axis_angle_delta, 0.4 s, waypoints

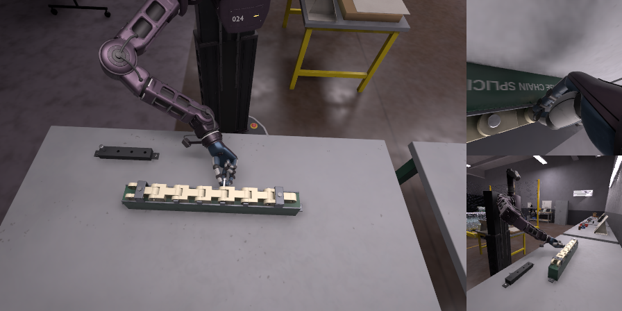R 565 -211 75, 97 -25 5, 21 67 -71, 1, tips 12 32 105, 20 41 105, 6 49 105, -9 34 51, -18 33 47. Base. Camera 866 -295 739, -49 18 -86, 30 95 3

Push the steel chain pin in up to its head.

position: -0.4 0.3 -0.1; gripper: 2.7; thumb: 0.0 -1.2 0.0; index: 0.0 2.0 -0.1; middle: 0.0 0.9 0.0; ring: 0.0 0.0 0.2; little: 0.0 0.0 0.1
base: 0.0 0.0 0.0
